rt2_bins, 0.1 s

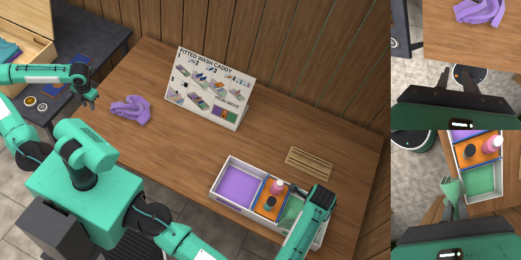R 363 -695 274, 0 1 -100, 99 -11 0, 13. L 421 309 236, -1 -1 -100, 0 -100 1, 32. Base. Camera -264 -488 1562, 51 21 -84, 46 -89 6

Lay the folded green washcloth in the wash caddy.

0 124 119 125 129 128 133 238 128 128 128 128 128 128 181 128 128 128
